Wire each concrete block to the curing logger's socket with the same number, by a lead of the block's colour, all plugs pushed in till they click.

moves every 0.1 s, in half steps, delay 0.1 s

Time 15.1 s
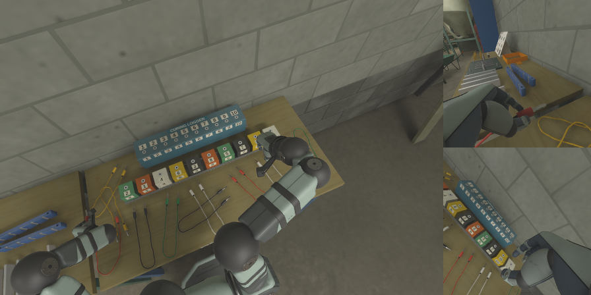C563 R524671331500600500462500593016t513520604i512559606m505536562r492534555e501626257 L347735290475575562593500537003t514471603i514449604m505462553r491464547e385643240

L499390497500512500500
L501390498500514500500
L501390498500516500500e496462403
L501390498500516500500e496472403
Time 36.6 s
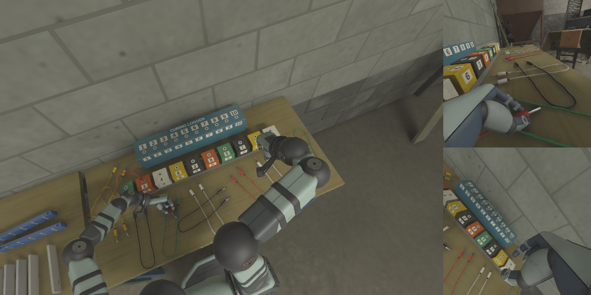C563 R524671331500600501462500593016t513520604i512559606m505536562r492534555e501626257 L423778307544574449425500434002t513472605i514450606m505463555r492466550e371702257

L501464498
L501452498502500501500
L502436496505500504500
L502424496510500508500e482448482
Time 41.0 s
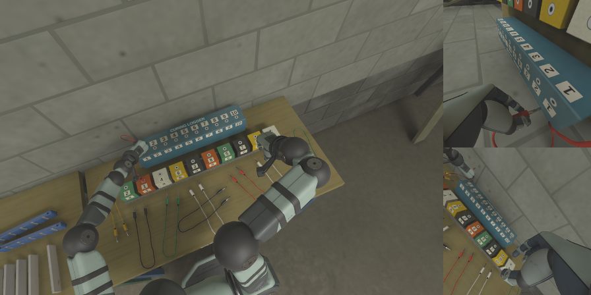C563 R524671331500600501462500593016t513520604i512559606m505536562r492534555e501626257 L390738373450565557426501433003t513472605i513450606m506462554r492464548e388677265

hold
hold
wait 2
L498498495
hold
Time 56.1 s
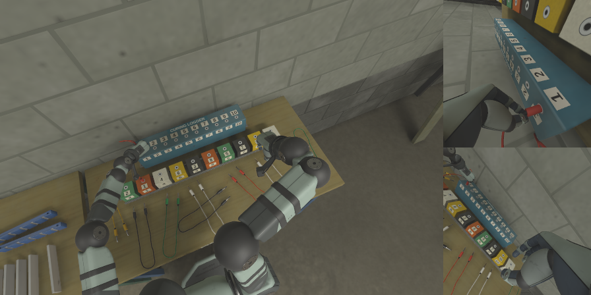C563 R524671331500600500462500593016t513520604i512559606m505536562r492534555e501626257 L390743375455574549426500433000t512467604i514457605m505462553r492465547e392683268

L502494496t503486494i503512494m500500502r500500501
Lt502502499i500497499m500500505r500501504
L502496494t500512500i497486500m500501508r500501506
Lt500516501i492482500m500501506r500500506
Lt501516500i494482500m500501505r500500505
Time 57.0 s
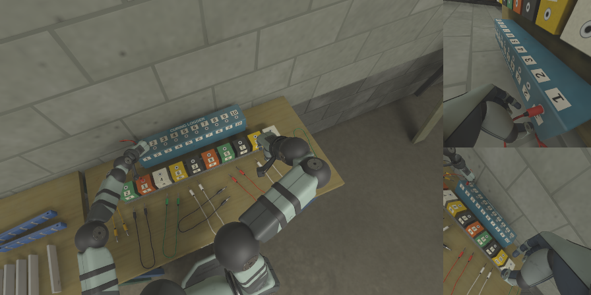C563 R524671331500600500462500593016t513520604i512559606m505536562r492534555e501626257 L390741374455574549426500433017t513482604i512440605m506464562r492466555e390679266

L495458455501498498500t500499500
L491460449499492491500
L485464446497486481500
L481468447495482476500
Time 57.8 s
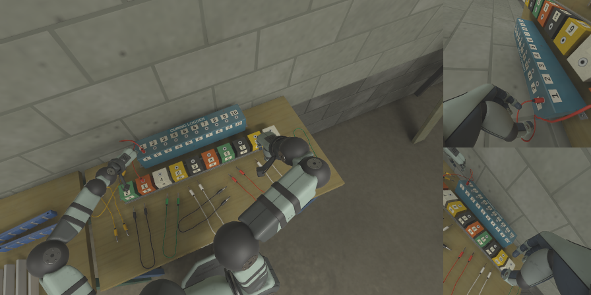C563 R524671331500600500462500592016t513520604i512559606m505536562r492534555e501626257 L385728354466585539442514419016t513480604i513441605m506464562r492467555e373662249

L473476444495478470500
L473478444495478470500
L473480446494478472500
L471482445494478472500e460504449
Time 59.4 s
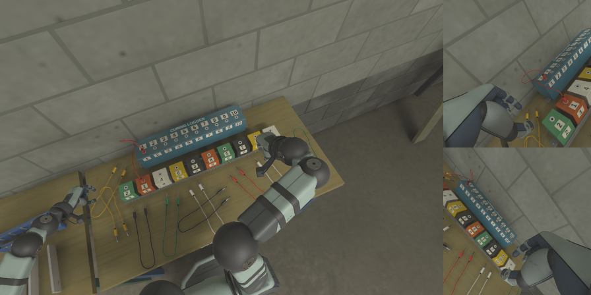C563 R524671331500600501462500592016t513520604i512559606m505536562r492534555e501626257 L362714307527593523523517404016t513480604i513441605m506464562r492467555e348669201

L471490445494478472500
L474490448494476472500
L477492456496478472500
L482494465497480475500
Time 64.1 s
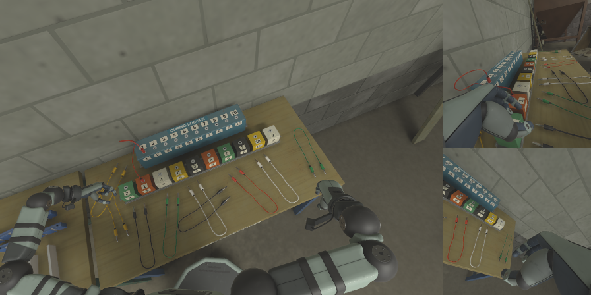C563 R561671293501600500505500600016t513520604i512559606m505536562r492534555e509626236 L366741311550578462442498419016t513480604i513441605m506464562r492467555e341682244

L467560469499536497500
L468562467499538497500
L468564467499538497500
L472566469497536497500
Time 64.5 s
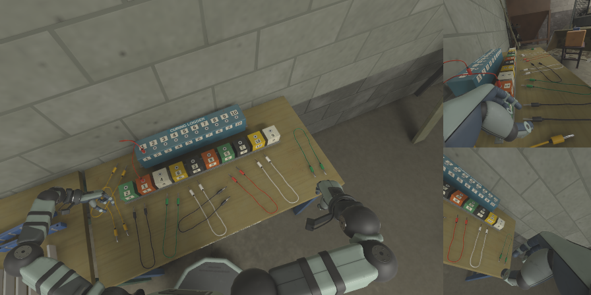C563 R561671293501600500505500600016t513520604i512559606m505536562r492534555e509626236 L360753305541576450424499435016t513480604i513441605m506464562r492467555e346683256

L478566469497536497500
L483562473499536497500
L491550479500532500500
L499536487500524500500
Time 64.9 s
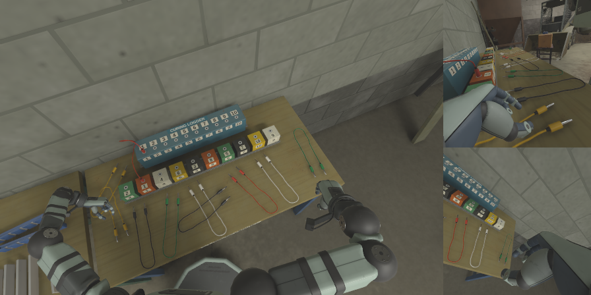C563 R561671293501600500505500600016t513520604i512559606m505536562r492534555e509626236 L355767299528575439409500458016t513480604i513441605m506464562r492467555e352692266

L503518493500514500500
hold
hold
hold
L507502477
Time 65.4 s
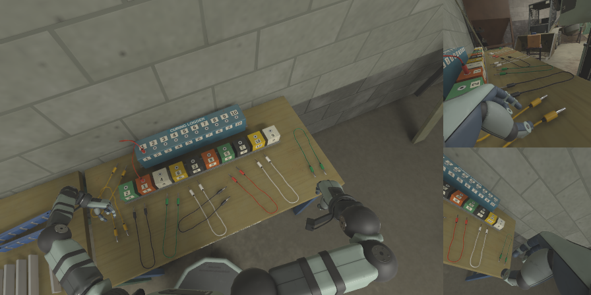C563 R561671293501600500505500600016t513520604i512559606m505536562r492534555e509626236 L355768298525574438407500462016t513480604i513441605m506464562r492467555e354694268

L514510456
L517516449500500500500
L518522451
L515528463
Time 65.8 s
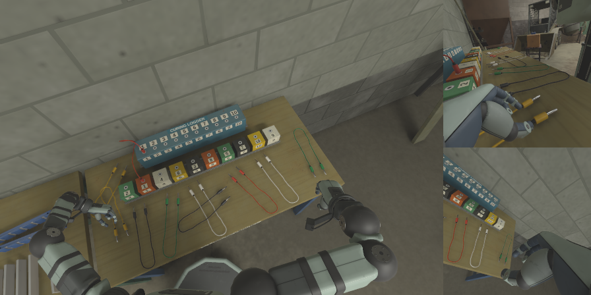C563 R561671293501600500505500600016t513520604i512559606m505536562r492534555e509626236 L358771290525574438407500462016t513480604i513441605m506464562r492467555e350690263

L509532473
L506528485
L504520491
L502510494
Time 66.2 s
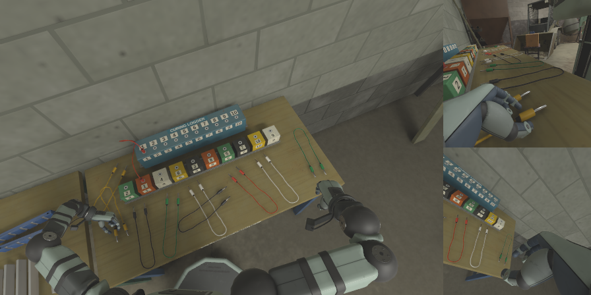C563 R561671293501600500505500600016t513520604i512559606m505536562r492534555e509626236 L359778285525574438407500462016t513480604i513441605m506464562r492467555e349692262

hold
Lt499496500i501503500
Lt499491498i501509498m500500498r500500498
Lt500485496i502514496m500500497
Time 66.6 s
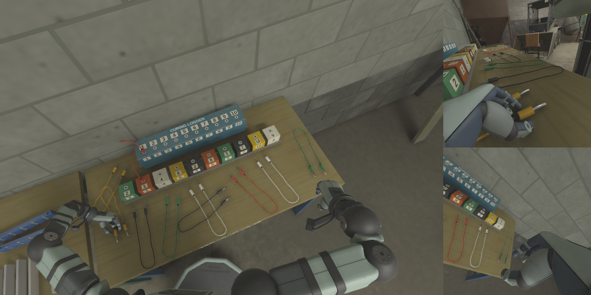C563 R561671293501600500505500600016t513520604i512559606m505536562r492534555e509626236 L359778285525574438407500462014t514479604i513442605m506464562r492467555e349693262

Lt499486496i501513496r500500497
L503500499t499490497i501508498m500500497
Lt499496500i500503500m500500497r500500498
L503498499t499495499i501504499r500500498
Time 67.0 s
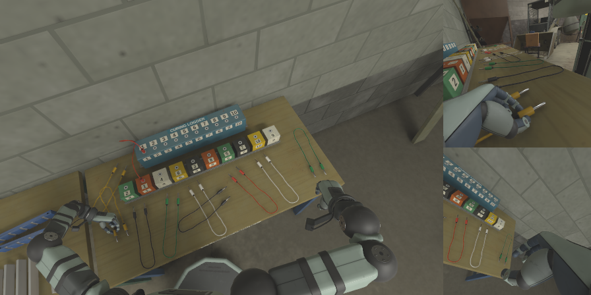C563 R561671293501600500505500600016t513520604i512559606m505536562r492534555e509626236 L359778285525574438407500462003t515472603i514450603m506464558r492467552e349693262

Lt499493498i501506498m500500497r500500498
Lt499492497i501508497r500500498
Lm500500497r500500498
Lt499490497i501509497r500500498
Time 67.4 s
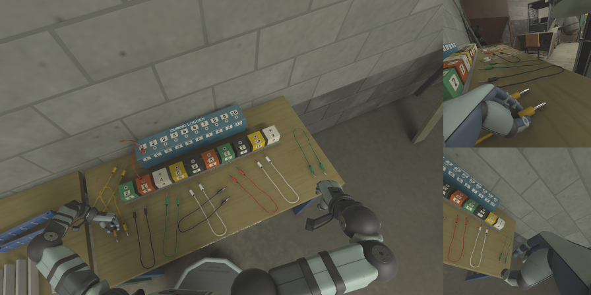C563 R561671293501600500505500600016t513520604i512559606m505536562r492534555e509626236 L359778285525574438407500462002t515472603i514450603m506464555r492466550e349693262

Lm500499498r500499498
hold
hold
L502488496t500487496i502512496r500499499
L502474496t500483494i502516494
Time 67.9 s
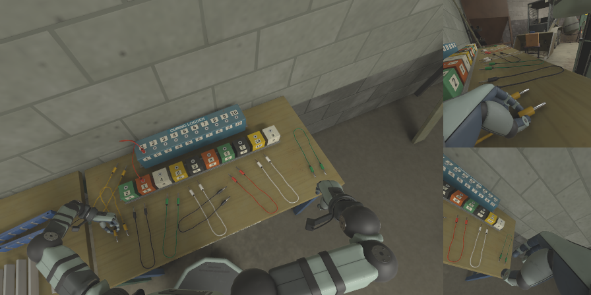C563 R561671293501600500505500600016t513520604i512559606m505536562r492534555e509626236 L359778285525574438407500462002t514471603i514450604m506463553r492465548e349692262

L503458497t501486495i502514495
L503446497t500492498i501508498r499499499
L501430498t500495499i501506499
L501418498i501506498
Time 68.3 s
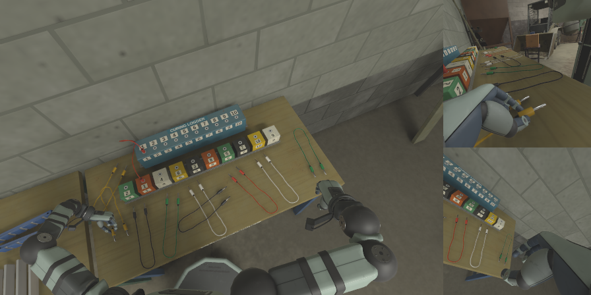C563 R561671293501600500505500600016t513520604i512559606m505536562r492534555e509626236 L359769285525574438407500462002t514471603i513450604m506463553r491464547e348683259

L503404497t500493498i501508497
L503392497t501490496i502510496e511436485
L502386496500502500500t501487496i502511496
L502390496t502485495i503513495
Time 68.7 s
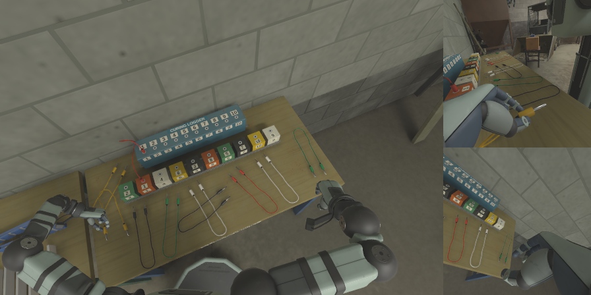C563 R561671293501600500505500600016t513520604i512559606m505536562r492534555e509626236 L359749285525575438408500462002t514471604i514450604m506463553r491464546e350669255

L503404497t502484494i502515494
L503424497t502482493i502517493
L502456496i502517492
Lt501487496i502513496
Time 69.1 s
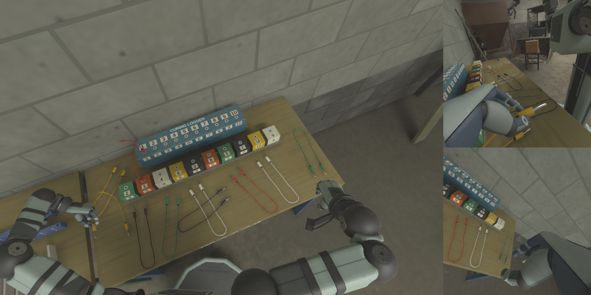C563 R561671293501600500505500600016t513520604i512559606m505536562r492534555e509626236 L359730285525575438407500462002t514471604i513450604m506463553r491464546e354660252

Lt501493498i501507498
hold
hold
hold
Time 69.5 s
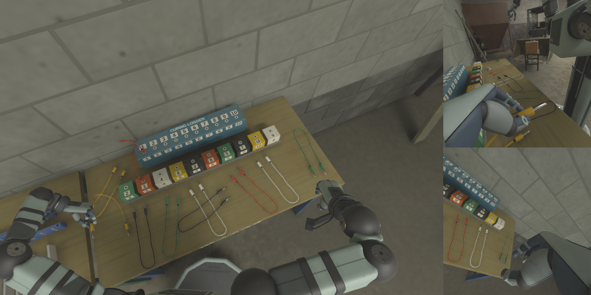C563 R561671293501600500505500600016t513520604i512559606m505536562r492534555e509626236 L359730285525574438407500463002t514471604i513450605m506463553r491464546e354660252

hold
L503498499
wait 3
L503498497
L508498501502500501500
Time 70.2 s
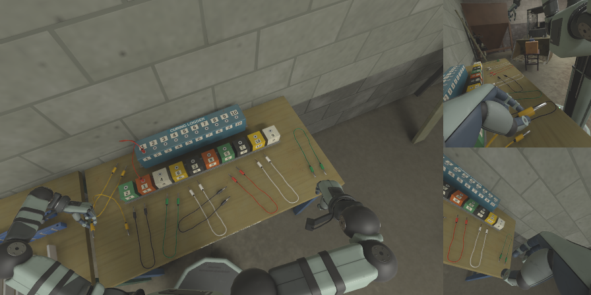C563 R561671293501600500505500600016t513520604i512559606m505536562r492534555e509626236 L359730285525574438407500463002t514471604i513450605m506463553r491464546e354660252

L516496509504502502500
L525492517507504503500
L533488524511504505500
L544482531514506503500
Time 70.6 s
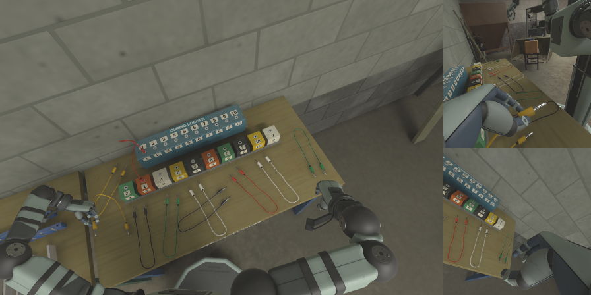C563 R561671293501600500505500600016t513520604i512559606m505536562r492534555e509626236 L363729288523577440407500464002t514471604i513450605m506463553r491464546e354659252

L551478534517506505500
L560470538523508507500
L567464538527508509500e499494491
L574456537531508508500e496498490
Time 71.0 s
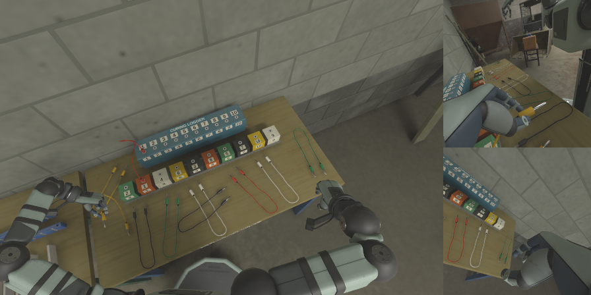C563 R561671293501600500505500600016t513520604i512559606m505536562r492534555e509626236 L374725297516585451405500470002t514471604i513450605m506463553r491464546e354657250

L574448535535508510500e492498484
L576440531539508510500e490500481
L578434525544506509500t502490497i502510497e488504478
L577430518547504511500t502488496i502512495e484506476
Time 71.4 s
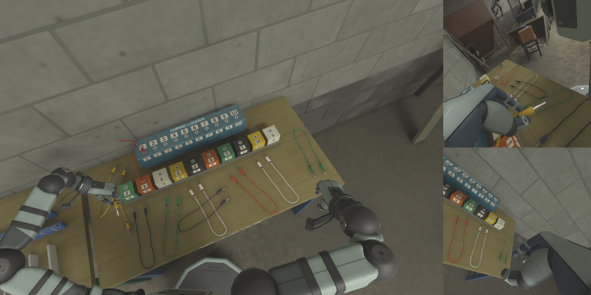C563 R561671293501600500505500600016t513520604i512559606m505536562r492534555e509626236 L391712306506597478403501476002t514471604i513450605m506463553r491464546e352657246

L573424512551502512500t502486495i503514494e486506477
L571418507554500511500t501484494i503516493e489506480
L569414500552500510500t501482493i503518493e493502484
L565410494552498510500t501480492i502518492e498496488
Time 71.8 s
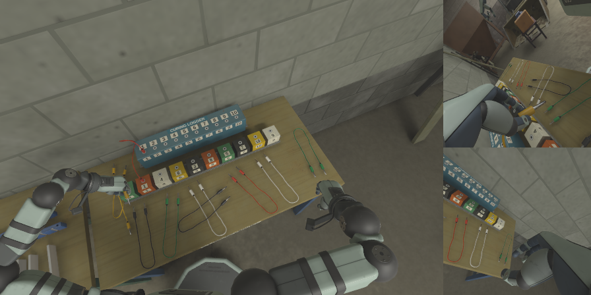C563 R561671293501600500505500600016t513520604i512559606m505536562r492534555e509626236 L404698310498599511403501477002t515471604i515451604m506463553r491464546e349658241

L562408486552496510500i502519492e504490491
L556406480549496512500i502519491e510482491
L549406475543496511500e516474493
L543408468539496510500t502483493i503516493e519470495
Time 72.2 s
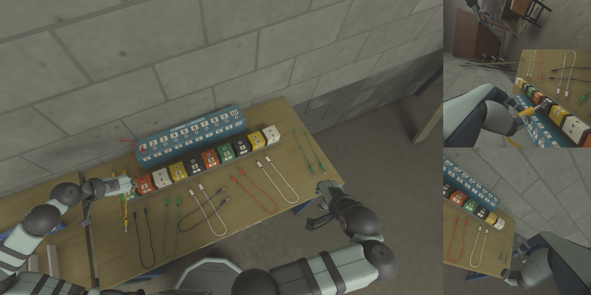C563 R561671293501600500505500600016t513520604i512559606m505536562r492534555e509626236 L416678308489588545403501475002t514471604i513451604m506463553r491464546e351654239

L538412466536496508500t502485495i503514495e521468496
L530418463529496508500t501492498i501507498m500499499e524468495
L524426462523496507500e526470495
L519436464519496506500i500508497e524474495
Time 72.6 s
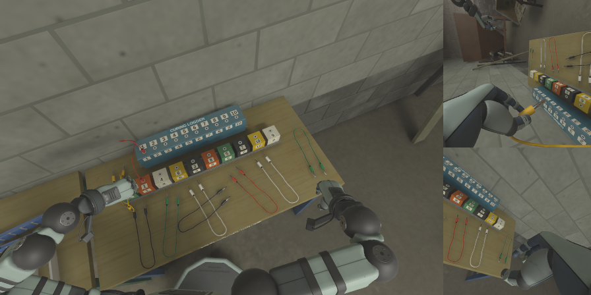C563 R561671293501600500505500600016t513520604i512559606m505536562r492534555e509626236 L423660302483574564404501473003t516471604i514450605m506462552r491464546e356648238

L515448467516498504500t500489496i502511496e519478495
L511460474511500505500t500487495i502513495m500500501e515482495
L506472481507500503500t500484494i503515494e512488498
Lt500483493i503517493
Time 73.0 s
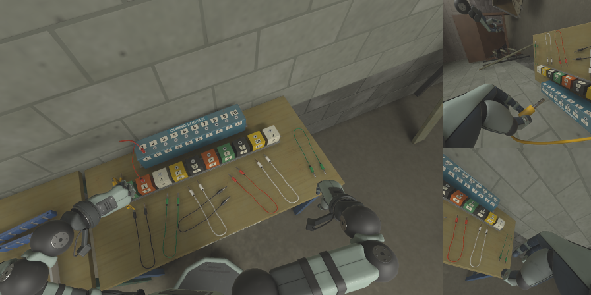C563 R561671293500600500505500600016t513520604i512559606m505536562r492534555e509626236 L426650297479567571404501472002t516471604i513450605m506462552r491464546e359644237

L502496496t500485495i503515494
Lt499492498i501508497
hold
hold
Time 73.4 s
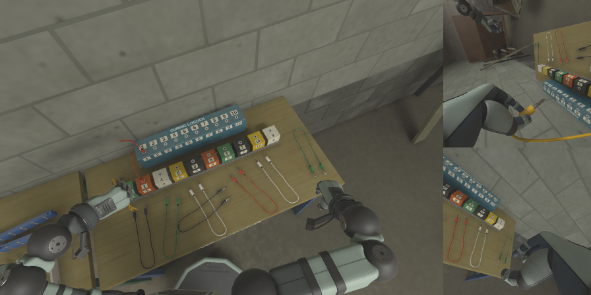C563 R561671293501600500505500600016t513520604i512559606m505536562r492534555e509626236 L426649296479566572404501471003t516471604i514450605m506462553r491464546e360644237

hold
hold
L497500497
hold
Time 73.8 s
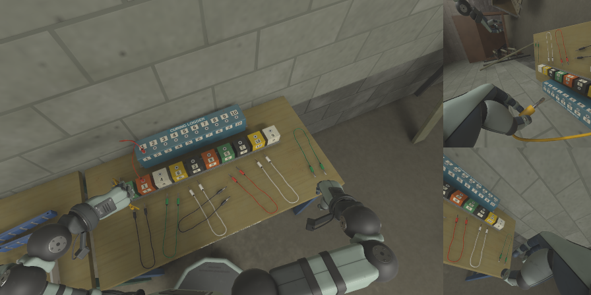C563 R561671293500600500505500600016t513520604i512559606m505536562r492534555e509626236 L426649296479566572404501471003t516471605i514450605m506462553r491464546e359644236

hold
hold
hold
hold
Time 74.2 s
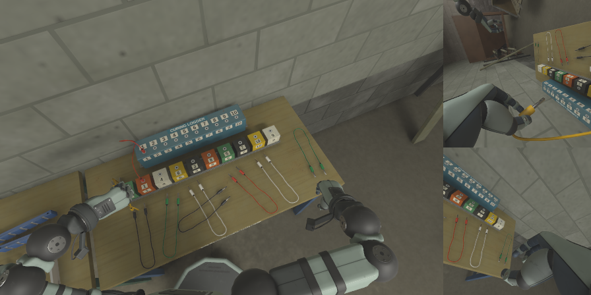C563 R561671293501600500505500600016t513520604i512559606m505536562r492534555e509626236 L425649296479566572404501471003t516471605i514450605m506462553r491464546e359644236

B500499505
B501496518
B502493534
Lt498491497 B503490549
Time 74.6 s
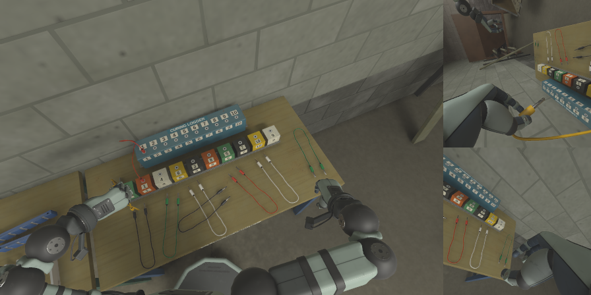C563 R559671296501600500501500600016t513520604i512559606m505536562r492534555e509626238 L423649295477566571405501468003t516471605i514450605m506462553r491464546e359644232

B504488560
B505487567
B505487571
B505486572
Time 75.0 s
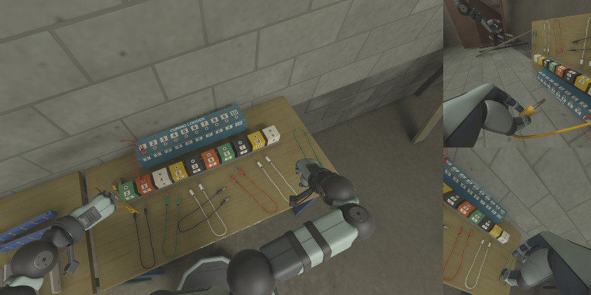C563 R545671314500600500484500599016t513520604i512559606m505536562r492534555e506626249 L412649289465566566412501452003t514471604i514450605m506462553r491464546e360644214

B504487567
B503489558
B503491545
B502494530
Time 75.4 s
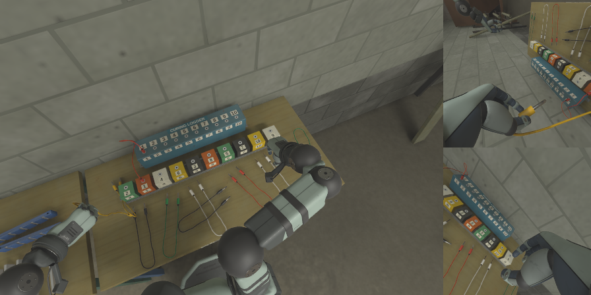C563 R528671329500600500465500594016t513520604i512559606m505536562r492534555e501626257 L401649279453566558423501436003t514471604i514450605m506462553r491464546e364644197

B501497515
hold
hold
hold
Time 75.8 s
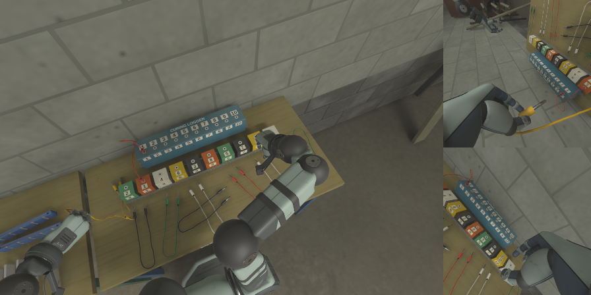C563 R524671332500600500462500592016t513520604i512559606m505536562r492534555e501626258 L399649277451566556425501433003t514471604i514450605m506462553r491464546e365644195

hold
hold
hold
hold
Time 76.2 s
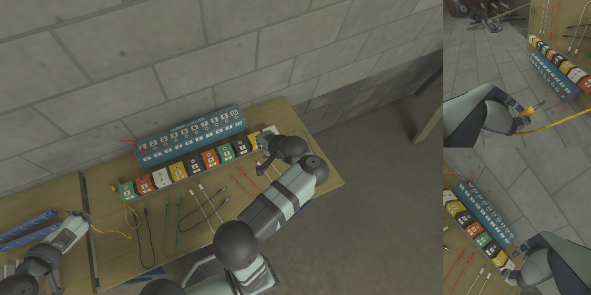C563 R524671332500600501462500592016t513520604i512559606m505536562r492534555e501626258 L399649277451566556425501433003t514471604i514450605m506462553r491464546e365644195

hold
L501528498
L502558501t501492497
L503586508
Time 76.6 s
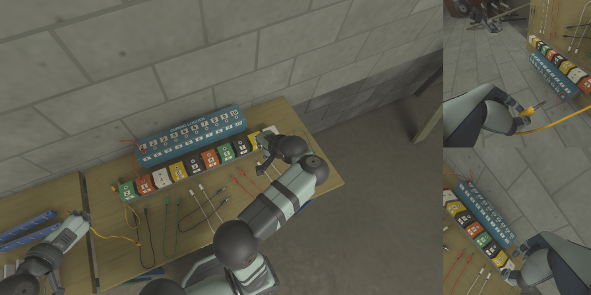C563 R524671332500600501462500592016t513520604i512559606m505536562r492534555e501626258 L399653277450566556426501433003t514471604i514450605m506462553r491464546e362647195

L506600518t501490497i501510497
L512606529t501491497i501509497
L516602539t501489496i502511496
L521594550t500492497i501509497e493510555
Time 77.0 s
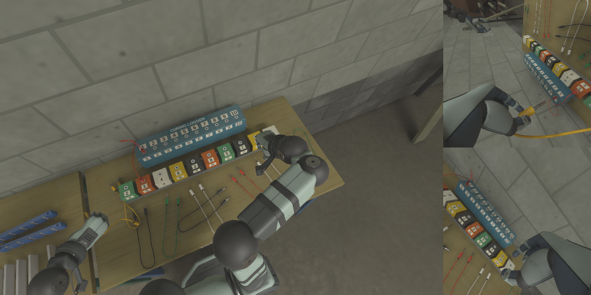C563 R523671332500600501462500592016t513520604i512559606m505536562r492534555e501626258 L401674282451566556425501433003t514471604i513450605m506462553r491464546e358652198

L523590559e500506574
L528580570500500500500
L531570577t500490497
L534560585t501488496i502512495
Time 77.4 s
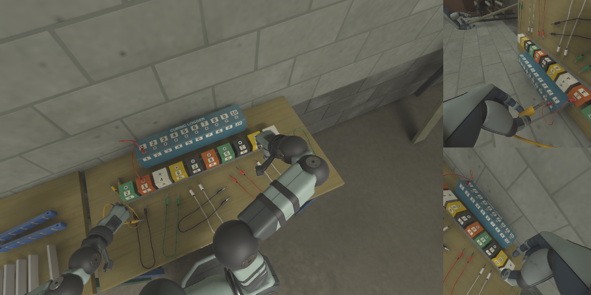C563 R523671332500600501462500592016t513520604i512559606m505536562r492534555e501626258 L407694298451567556426501433003t514471604i513450605m506462553r491464546e360652215

L535554588t501486495i503514494
L536550591t501484494i503516493
L538546591t501482493i503517493
L538542593t502480492i503519491e543528591
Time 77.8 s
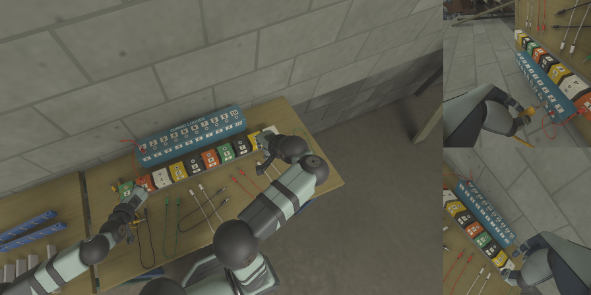C563 R524671332500600501462500592016t513520604i512559606m505536562r492534555e501626258 L413704315450566556426501433002t515471604i514451604m506462553r491464546e368654235

L538540593e543534585
L537542595501500498500e548536578
L536546592t501480492e550538572
L534554585e550544568
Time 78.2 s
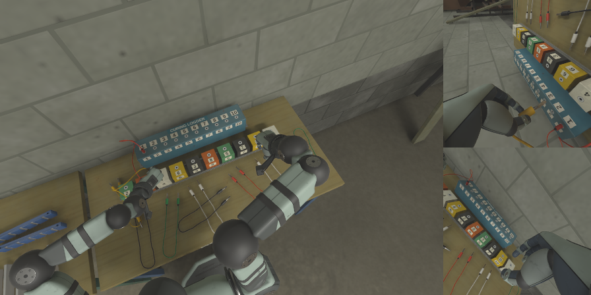C563 R524671332500600501462500592016t513520604i512559606m505536562r492534555e501626258 L422715337450567555426501433002t515471604i513451604m506462553r491464546e377661252

L532564580502500501500e550552564
L526574569e545558555
L520584556e539560546
L513586538e527560535
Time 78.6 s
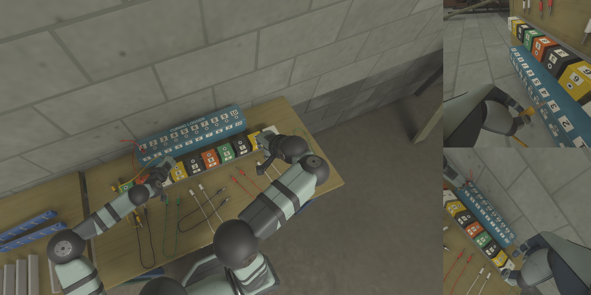C563 R524671332500600501462500592016t513520604i512559606m505536562r492534555e501626258 L428731353450566555426500433001t515470604i513451604m506462553r491464546e387672264

L507582520e517556527
L503564508t501484494i503516493
L500546500t500490497i502510497
L499524497t499492498i501508498
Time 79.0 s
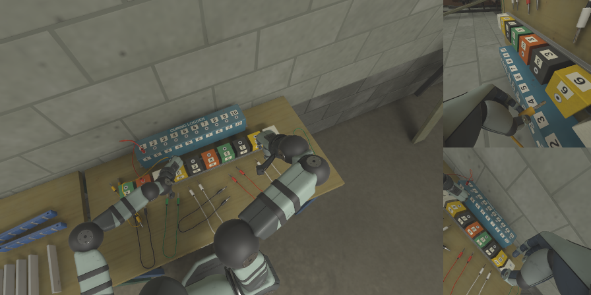C563 R524671332500600501462500592016t513520604i512559606m505536562r492534555e501626258 L429746356450566556426501433002t515471604i513451604m506462553r491464546e390681267

Li501508497
hold
Lt500492497
hold
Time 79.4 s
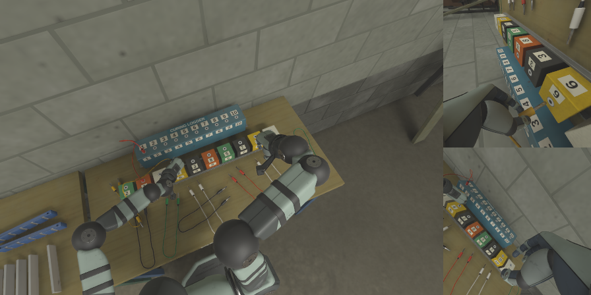C563 R524671332500600501462500592016t513520604i512559606m505536562r492534555e501626258 L429747356450566556426501433003t514471604i513450605m506462553r491464546e390682268

hold
L497496497
hold
L497496497
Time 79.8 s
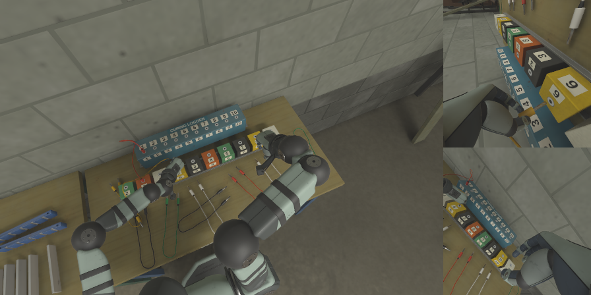C563 R524671332500600500462500592016t513520604i512559606m505536562r492534555e501626258 L429747356450566556426501433003t514471604i513451604m506462553r491464546e390681267

hold
hold
hold
L506506496504500512500
L511512494507498525500
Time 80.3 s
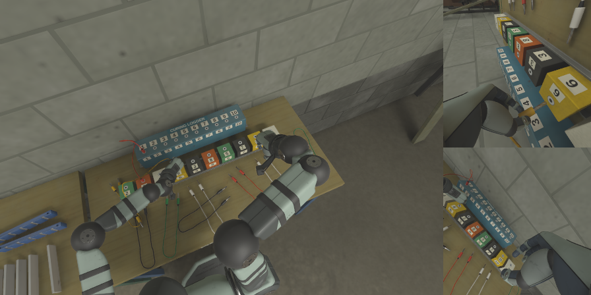C563 R524671332500600500462500592016t513520604i512559606m505536562r492534555e501626258 L429747356448564556426499433003t514471604i513451604m506462553r491464546e391681268

L511510494505500519500
L504506495
L499508497
L497510497
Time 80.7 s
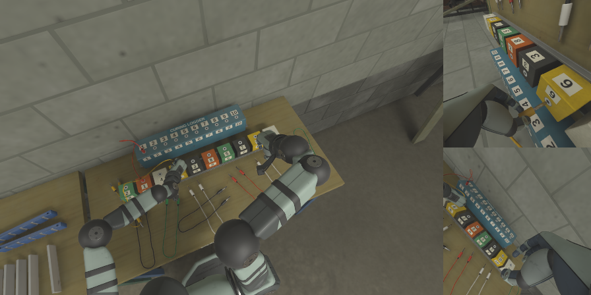C563 R524671332500600500462500592016t513520604i512559606m505536562r492534555e501626258 L431749355443558558426494433003t514471604i513451604m506462553r491464546e394682269

L499508497
L501506498
hold
L500500496
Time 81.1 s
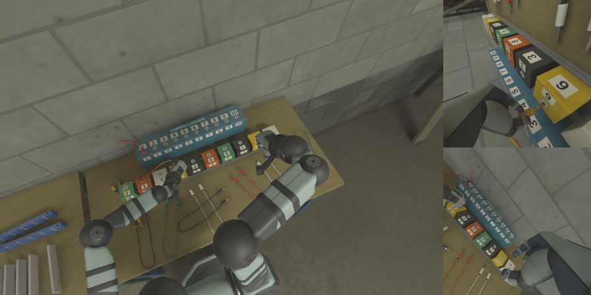C563 R524671332500600500462500592016t513520604i512559606m505536562r492534555e501626258 L431751356443558558426494433003t514471604i513450604m506462553r491464546e395683270

hold
hold
hold
L498500499
